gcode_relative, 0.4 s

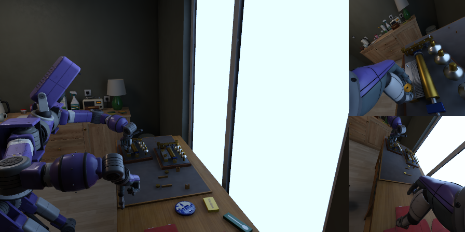R 471 -430 206, 0 0 -100, 54 84 0, 47, tips 15 4 124, 15 89 126, 7 43 74, -10 40 66. L 505 320 84, 4 0 -100, 36 -93 1, 22, tips 15 -27 124, 24 -63 125, 6 -64 125, -10 -40 66. Base. Camera 456 -1191 748, 25 93 -27, 97 -26 0

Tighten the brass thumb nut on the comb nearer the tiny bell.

T1 G91 G1 X0.0 Y0.0 Z0.0 A0.0 B0.0 C0.0 S47.2
T2 G91 G1 X-0.5 Y0.0 Z-0.1 A0.5 B0.2 C-23.4 S3.6
T2 M100 (thumb) -0.2 -10.4 -2.6
T2 M100 (index) -1.1 0.5 -2.5
T2 M100 (middle) -0.2 7.1 -2.2
T2 M100 (ring) 0.0 0.0 -3.1
